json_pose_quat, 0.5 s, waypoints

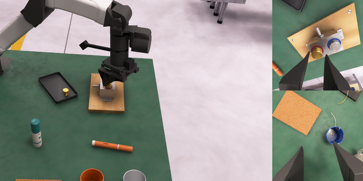R 346 -316 107, 34 19 -92, 77 -62 16, 75. L 490 259 79, 7 -5 -100, 47 88 -1, 39. Camera 613 -622 776, -2 77 -63, 99 12 11
{"right": {"position": [0.346, -0.316, 0.107], "rotation": [0.010, -0.878, -0.435, -0.200], "gripper": 0.075}, "left": {"position": [0.490, 0.259, 0.079], "rotation": [0.040, 0.243, 0.969, -0.014], "gripper": 0.039}}

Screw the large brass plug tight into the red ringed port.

{"left": {"position": [0.487, 0.257, 0.074], "rotation": [0.035, -0.263, 0.964, 0.005]}}
